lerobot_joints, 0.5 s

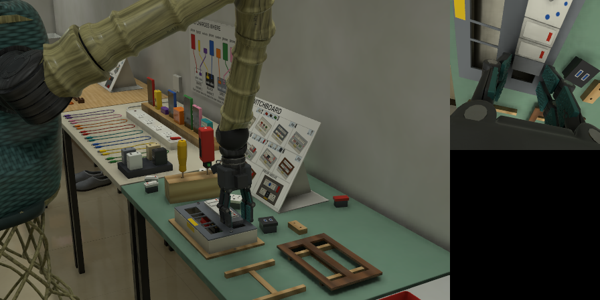R joints 126 30 11 124 -91 -31 -5, 558 -304 73, -2 -8 -100, 97 -22 0, 52. Torso joints 832. Base. Camera -431 -1473 789, 60 73 -32, 77 -64 -2
{"j1.pos": 125.5, "j2.pos": 30.1, "j3.pos": 11.2, "j4.pos": 124.4, "j5.pos": -91.3, "j6.pos": -31.0, "j7.pos": -4.5, "grip.pos": 46, "t1.pos": 832.1, "forward.pos": 0.0, "left.pos": 0.0, "turn_left.pos": 0.0}

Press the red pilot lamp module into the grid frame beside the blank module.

{"j1.pos": 125.7, "j2.pos": 32.5, "j3.pos": 15.3, "j4.pos": 114.7, "j5.pos": -76.7, "j6.pos": -37.4, "j7.pos": -18.1, "grip.pos": 50, "t1.pos": 832.9, "forward.pos": 0.0, "left.pos": 0.0, "turn_left.pos": 0.0}
